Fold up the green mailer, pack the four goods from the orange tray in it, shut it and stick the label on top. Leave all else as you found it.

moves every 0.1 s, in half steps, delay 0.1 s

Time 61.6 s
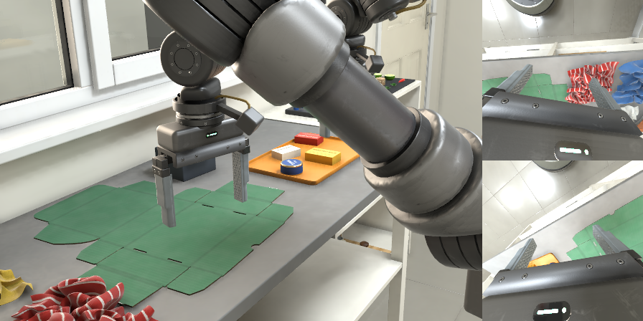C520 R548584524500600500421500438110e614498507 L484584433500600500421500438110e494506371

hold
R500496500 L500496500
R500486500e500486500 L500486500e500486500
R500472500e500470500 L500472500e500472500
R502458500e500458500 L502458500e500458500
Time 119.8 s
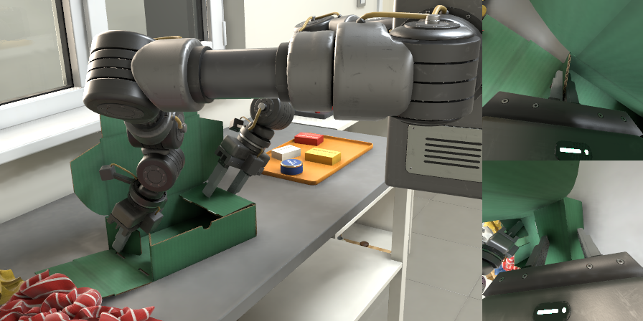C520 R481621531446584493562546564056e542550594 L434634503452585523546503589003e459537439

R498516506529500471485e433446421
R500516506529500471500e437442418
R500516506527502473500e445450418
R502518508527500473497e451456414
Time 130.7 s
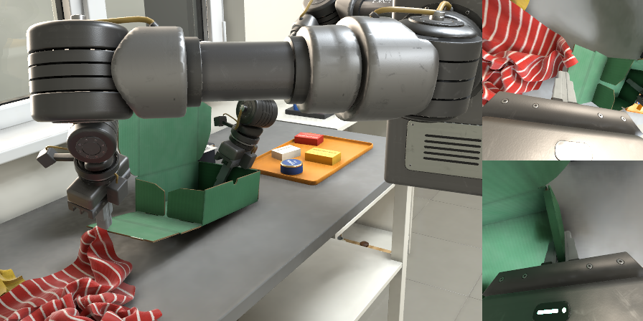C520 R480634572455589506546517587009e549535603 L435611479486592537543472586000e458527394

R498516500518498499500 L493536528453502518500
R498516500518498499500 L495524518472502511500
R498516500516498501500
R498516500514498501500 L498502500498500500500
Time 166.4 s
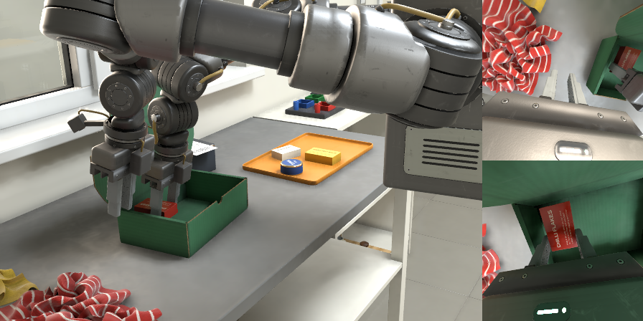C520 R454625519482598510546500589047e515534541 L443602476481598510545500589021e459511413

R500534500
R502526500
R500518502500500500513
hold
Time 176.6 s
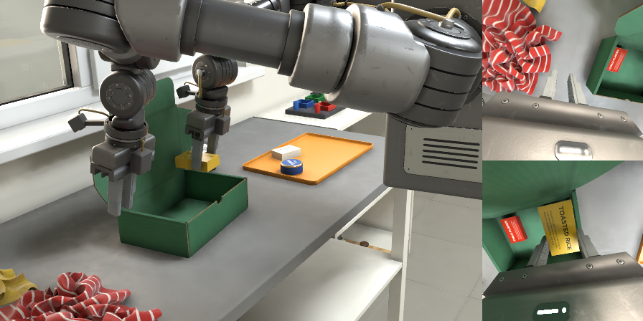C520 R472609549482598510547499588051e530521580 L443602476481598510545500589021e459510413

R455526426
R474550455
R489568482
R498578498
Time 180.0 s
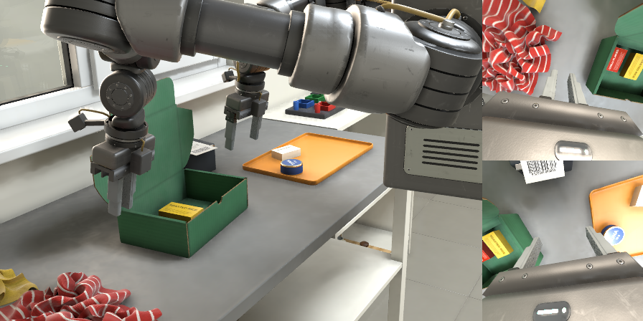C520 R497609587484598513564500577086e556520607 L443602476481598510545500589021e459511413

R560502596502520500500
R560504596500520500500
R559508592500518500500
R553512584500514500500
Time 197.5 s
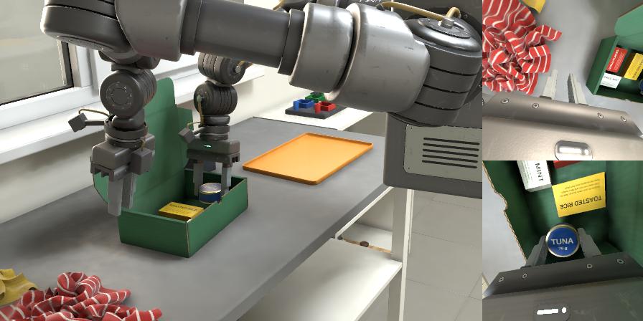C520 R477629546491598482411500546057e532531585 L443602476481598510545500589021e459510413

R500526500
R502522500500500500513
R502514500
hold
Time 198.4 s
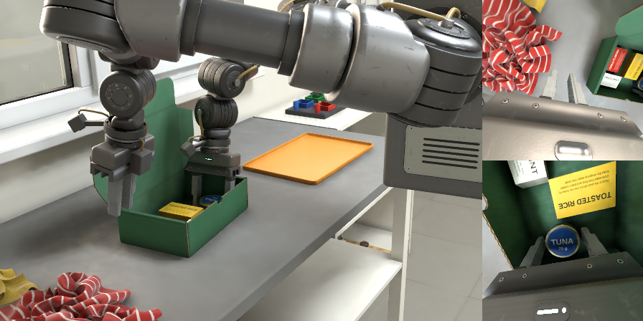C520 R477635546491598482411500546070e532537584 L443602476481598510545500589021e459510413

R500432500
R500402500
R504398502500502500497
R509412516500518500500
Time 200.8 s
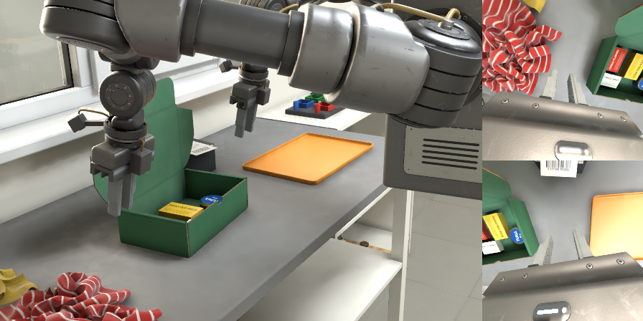C520 R496602583482598509546500589040e558514606 L443602476481598510545500589021e459511413

hold
R500500498500500500497
hold
R500500500500500500497
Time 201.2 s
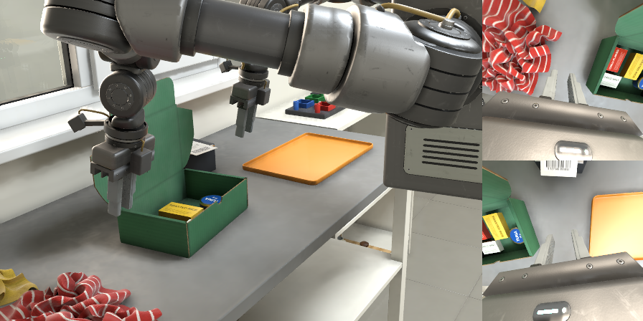C520 R496602583482598510546500589034e558515606 L443602476481598510545500589021e459511413

hold
R500500500500500500497
hold
R500498500500500500497
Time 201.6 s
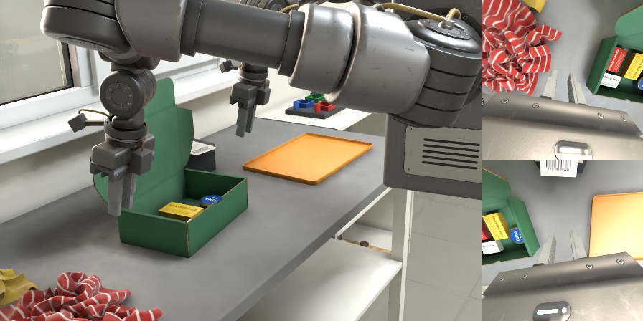C520 R496602583482598510546500589028e558515606 L443602476481598510545500589021e459511413

hold
R500498500500500500520 L500500500500500500524
R496490502502484502500 L496490504500514502500
R490476504504464506500 L490476508502536506500
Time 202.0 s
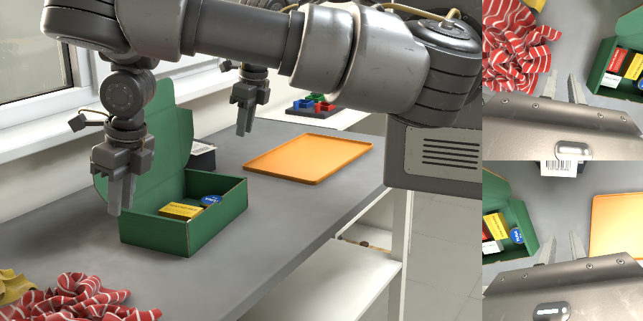C520 R496602583482598509545500589034e558514606 L443601476481598510546500589028e459511413

R486466505506452510500 L484466509506548510500
R486464505506448510500 L484462507506552510500
R484464505506448510500 L484462509506552510500
R484464505506448510500 L484464509506552510500
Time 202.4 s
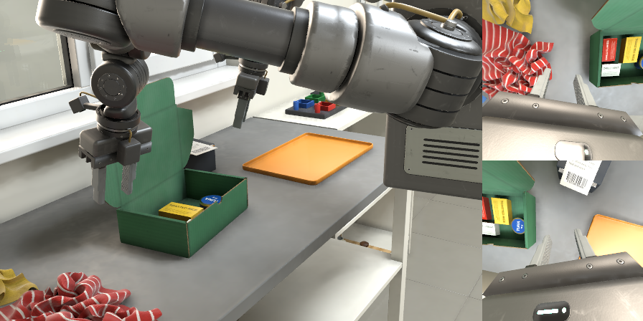C520 R493595584473596505512498599045e562512609 L440595478480596519573502568045e459508408

R484466505506448510500 L484466511506552510500
R484466505506448510500 L486466509504552510500e507486474
R484464505506448510500 L488464510504552510500e509482478
R486464503504448508500 L486464509506552510500e507488478
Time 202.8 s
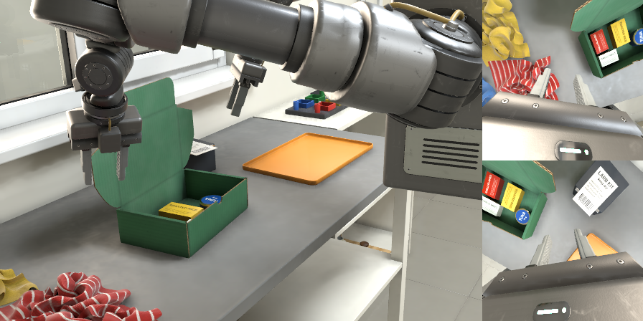C520 R490588585465594498475493597045e568510611 L437587480482594530593506537045e461506402

R486466503504448508500 L486466509506552510500e507490480
R484466503506448510500 L486466509506554510500
R484470503506448510500e512484500 L486468509506552510500
R482470503506448510500 L485470513506552510500
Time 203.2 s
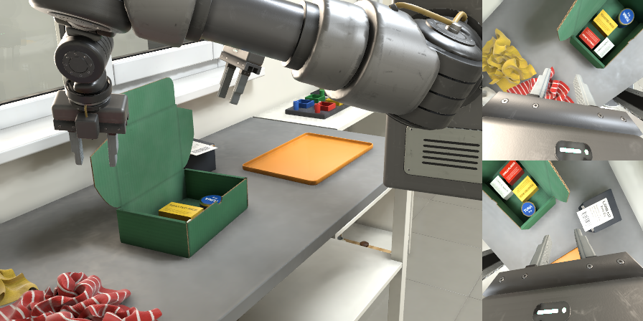C520 R487581586462592487443487581045e571508612 L434580482489591539599512500045e462503398

R470476499502450504500 L481476525502550504500
R454482496496454494500 L473482539496546494500
R434492496493462484500 L466492555491538486500
R424506495489472478500 L462506565487528479500
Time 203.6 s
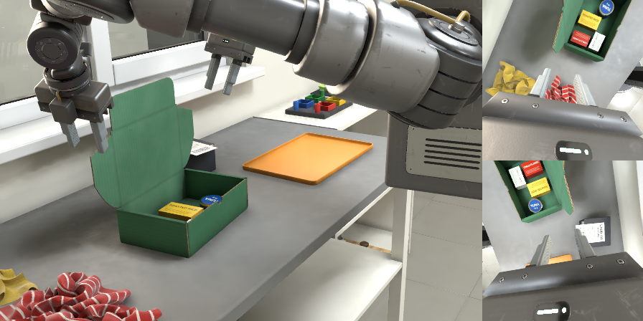C520 R480576585469591475419488557045e566504608 L429575488503591541594512467045e462501404

R432518489491482480500 L470518563489518482500
R450526486495488486500 L482526551492512488500
R473534483498494494500 L497534532496506494500
R487540481 L507540520
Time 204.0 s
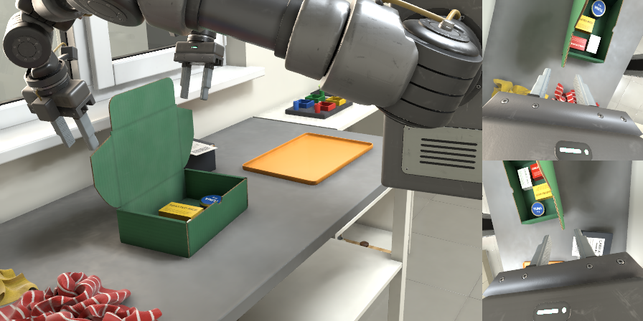C520 R467581583485593466411502546045e543506591 L424580500518593533589499455045e463504432

R495544484 L511544514
R495542486500500500460 L509544514500500500460
R494530490500500500460 L504530512500500500460
R494514496500500500460 L500514506500500500460
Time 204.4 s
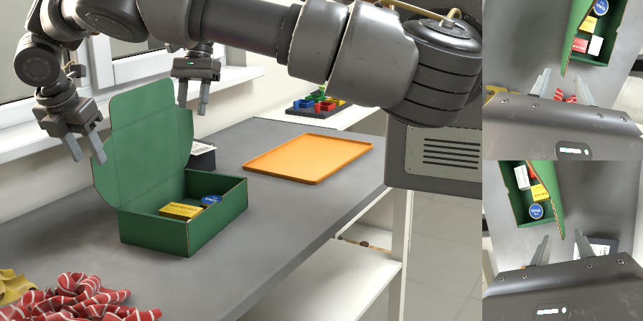C520 R465589580485593466411502545045e539512589 L426589503519593532589498454045e462510437

R498504498498500498460 L500502502500500500460
R500500500498500498472 L500500500500500498471
hold
hold
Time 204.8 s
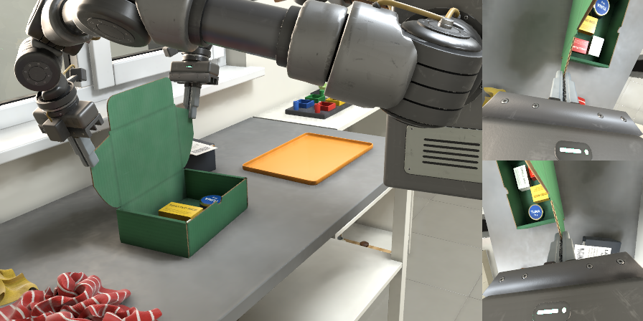C520 R465590580486593465411503545003e537513587 L426590504520593532589497454002e462511438

hold
hold
R502502500500504500500 L500502498500496500500
R510502496502516502500 L510502494500484502500
R518502489504530504500 L518502493500470506500
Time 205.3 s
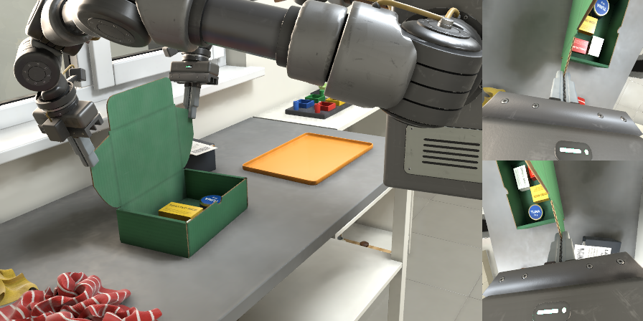C520 R465590580486593465411504546002e538513588 L426590504520593532589497455002e462511439

R523500485506538504500 L524502491502462508500
R521500485504540504500 L526500493502460506500
R517500485504540502500 L524500495500460504500
R515500483502540502500 L522502497500460502500
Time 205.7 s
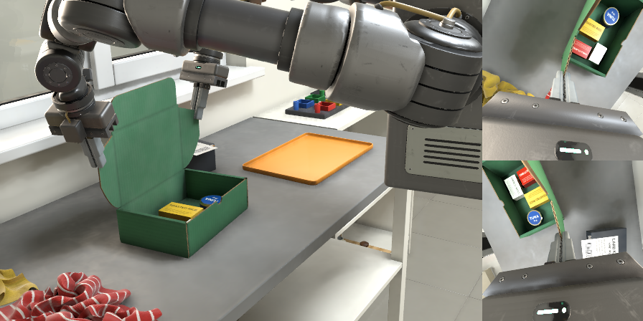C520 R469590577475593473425499566002e548514599 L430589502507593536597501477002e459511425

R515500483502540502500 L522502499500460502500
R515502481502540502500 L524502499500460502500
R513502478502538502500 L524502501500460502500
R513502478502538502500 L524504501502460502500
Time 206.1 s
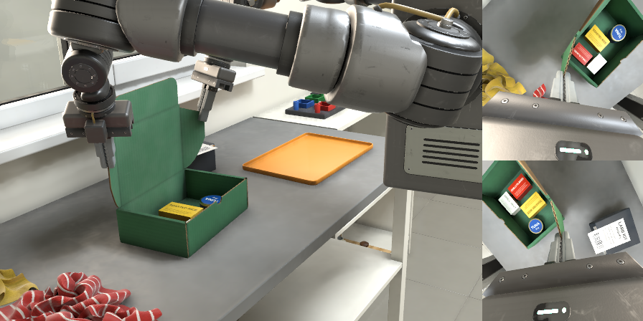C520 R472590574467593483447497585002e553515603 L435590501495593537600503506002e458512418

R511504476502538502500 L524504503502460502500
R511504476502540502500 L524504503502462502500
R509504476500538502500 L524504505502462502500e503492520
R509506476500538502500 L524506507502460502500
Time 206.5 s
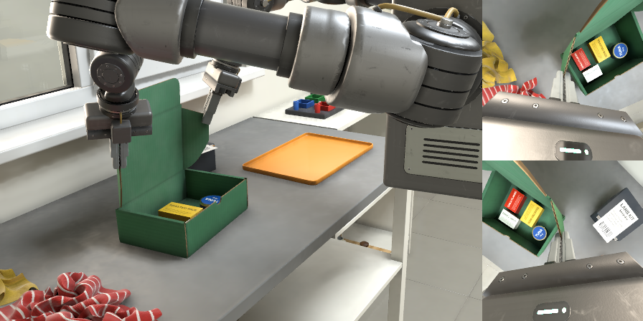C520 R475591570461592494473495596002e554516604 L440590502483592535594505534002e458512417

R507506476500538502500 L522506509502460502500
R507506476500540502500 L522506509504460502500
R505508474500538504500e467488469 L522508509504462502500
R503508474500538504500e465490467 L522508509506462502500
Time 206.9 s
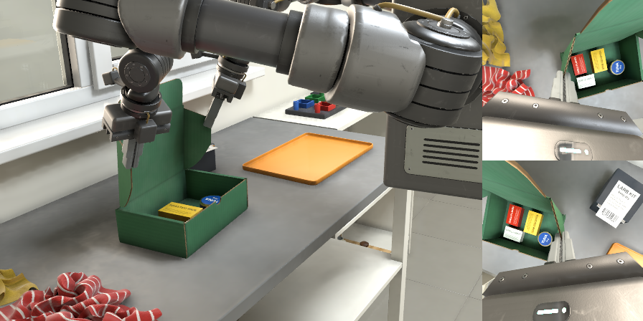C520 R476591565457590505502495600002e550516601 L444591503471590532580505559002e459511423

R503510474498538506500e463488463 L520510511506462502500
R501510476498538506500e464478457 L520510513506462502500
R501510476498536506500e464472453 L518510513508462502500
R503512478498534506500e464472449 L518512511508462502500e516490553
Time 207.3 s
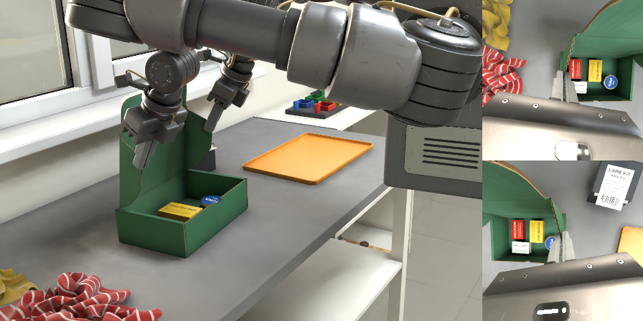C520 R477592560455588517530497595002e543512594 L448592505461588527561503579002e460511431

R507518478500526510500e470482457 L520518505510472506500e518482549
R513524480505516516500e471490461 L520524499511484514500e516490543
R517530485509506520500e471494461 L520530493511492518500e514496541
R518534489511500520500e471504463 L518532491511498520500e518500549
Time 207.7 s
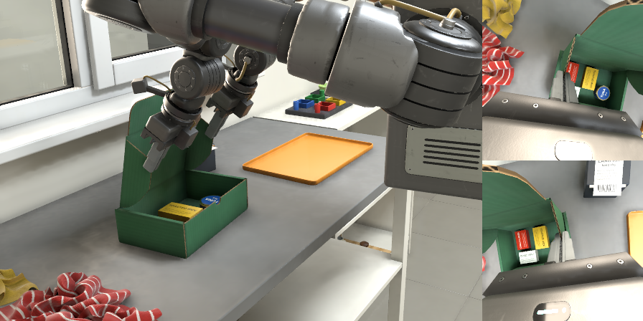C520 R478595556450582527548500588002e537508585 L453594506449582526544499590002e463508441

R518536491511498520500e467518461 L516534489509502522500e520508553
R518538493513496519500e462520449 L516534489507504522500e524512563
R518538495513492517500e460514436 L514534489505508522500e531510573
R516536497514490513500e461512430 L510532488501510520500e539508576
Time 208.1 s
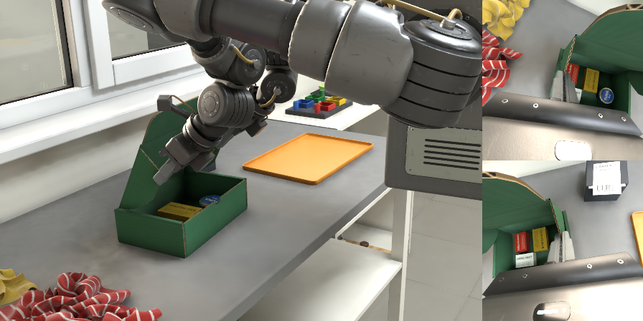C520 R483600554437570534548501588002e530510575 L457600504436570533544498590002e467509452

R510524500510492506500e476510453 L504520492500506512500
R504514500 L500510498498502504500
hold
hold
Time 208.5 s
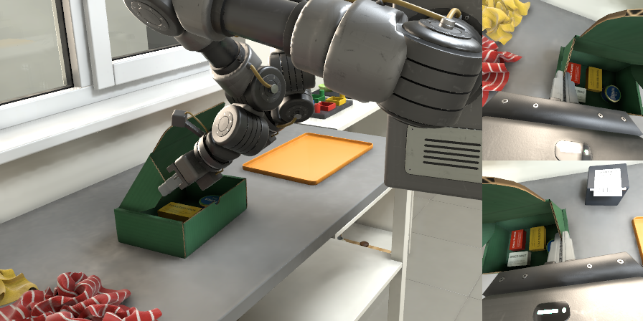C520 R485604554430562535543498590002e524511564 L458604502431562537548501588002e473511462

L492502502498502500520
L488502504498506500500
L488502504
L494498498498502498500
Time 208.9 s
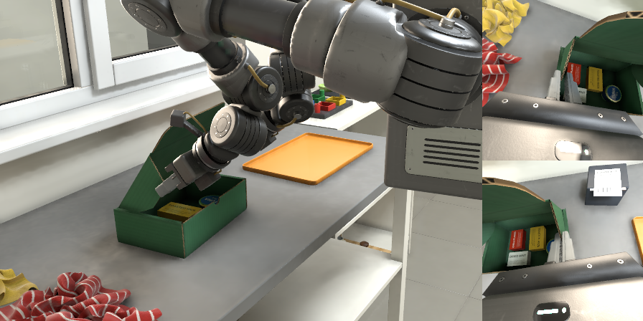C520 R485604554430562535544498590002e524511564 L457604503432562538550502587017e471511460

L508486492494502494500
L519476485492504488500
L515476475499502478500
L503482464511498470540
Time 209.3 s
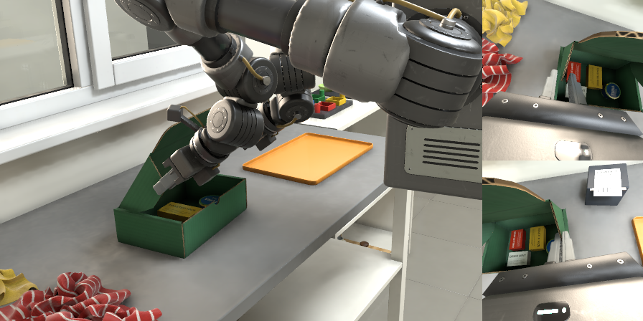C520 R485604554430562535543498590002e524511564 L459602501435566537552502586022e470507455

L492486460523492463540
L487482462530486459540
L487464467518470459540
L489444476503452460530e523426473
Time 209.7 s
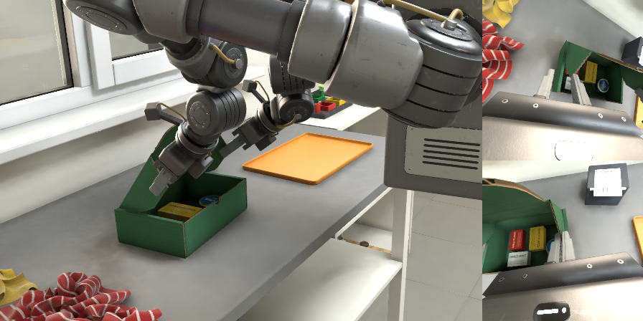C520 R485604554430562535543498590002e524511564 L458598494450575544545479587040e460507425

L495432486493442460500e540404513
L498430492490440460500e537420515
L496436502491440462500e531444523
L493446518493438464500e526460541
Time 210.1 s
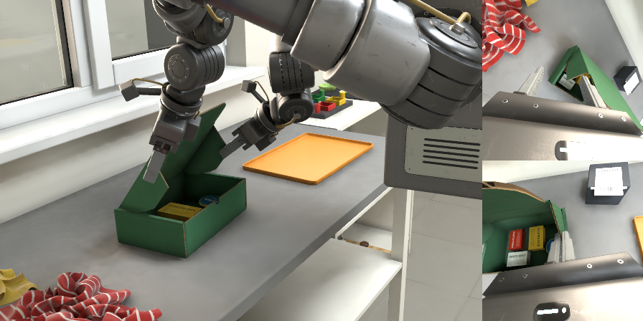C520 R485604554430562535543498590002e524511565 L457585490461588527503472596070e466492422

L494456546495436466500
L499464570495436468500
L503470584497436470500
L501472584497436470500
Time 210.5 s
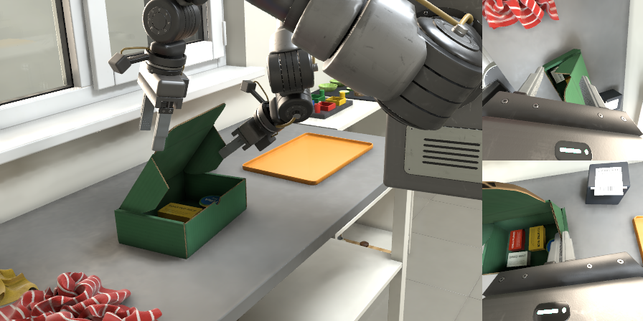C520 R485604553430563535543498590002e524511565 L456575498476597509455481587070e471486434

L501474580497436470500e538512601
L501478580499440472500e548510604
L509490578501456482500
L517508571500476490500
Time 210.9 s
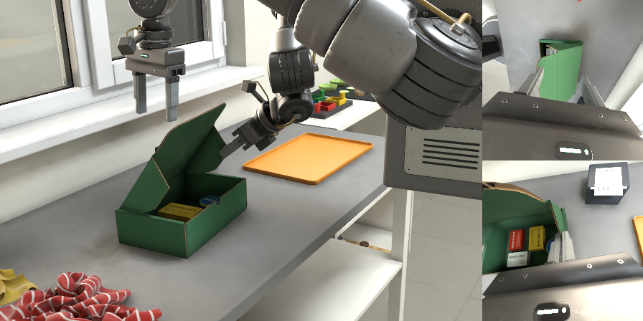C520 R485604554430563535543498590002e524511565 L456570515496600500418496558070e479489456

L524524561500488496500
L526530551
L529530535
L527530517
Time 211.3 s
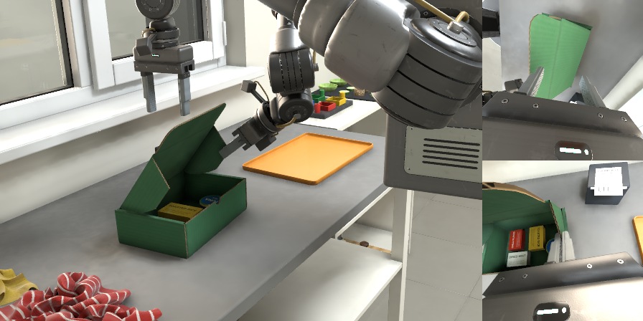C520 R485604554430563535543498590002e524511565 L461573528500600500412500547070e485495470

L524532501
L518534493
L514540491
L512546492502502502500
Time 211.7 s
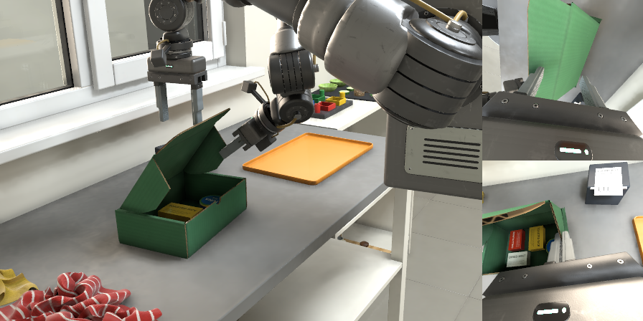C520 R485605554430562535543498590002e524512564 L466579529500600500412500547070e483498470

L506548496504500508500
L502546498506500512500
L494540502507500514500
R500500500 L488534504509502514500
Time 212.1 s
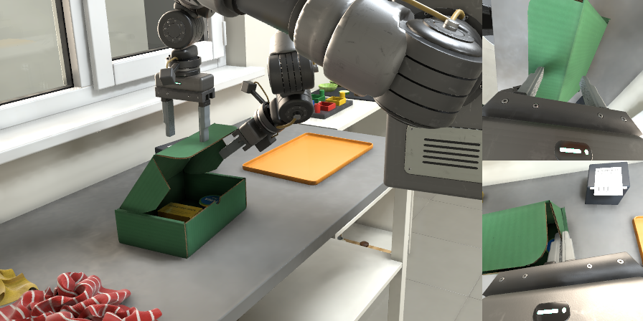C520 R485605554430562535543498590002e524512565 L468587528497600502412496547070e479502467

L490524504506500510500
L492514502502500506495
L494502502498500498500e506496504
L496488500496500492500e510488506
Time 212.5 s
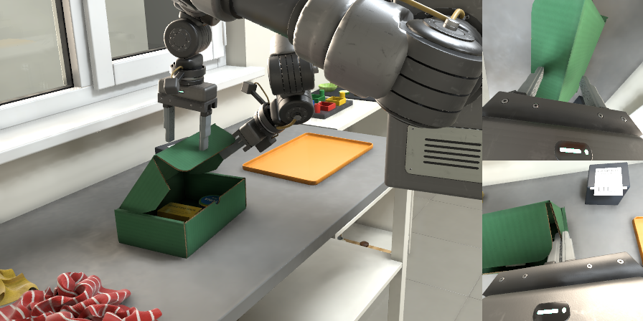C520 R485605554430562535543497590002e524512565 L468590529491599505413490547071e478503466

L498474498492500488500
L504468496493500486500
L504466496493500486500
L504468496492500488500
